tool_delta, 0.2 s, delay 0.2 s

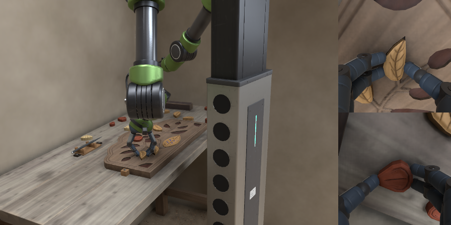R -146 545 1906, 0 100 1, 13 1 -99, 41, tips 0 -29 145, 12 29 147, -12 29 147. L -122 528 1204, 0 100 0, -99 0 -17, 23, tips 0 21 145, 12 -19 146, -12 -19 146. Base. Camera 560, -1 29 96, 100 3 0

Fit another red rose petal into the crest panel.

R498537455500500497485t500509498i500494499m500493499 L499500492500500500522t500512501i500487501m500487501 B500500500
